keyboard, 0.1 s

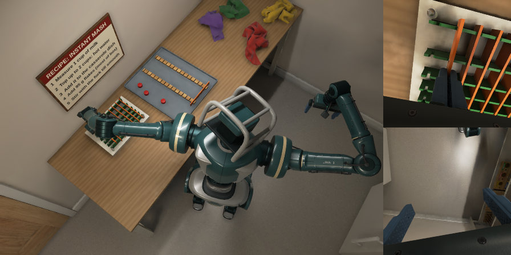R 547 1218 601, 0 100 0, -96 0 27, 110. L -555 1503 652, 0 100 0, 62 0 79, 3. Base. Camera 2379, -3 91 40, 100 3 0

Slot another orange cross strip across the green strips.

L> f4 x3
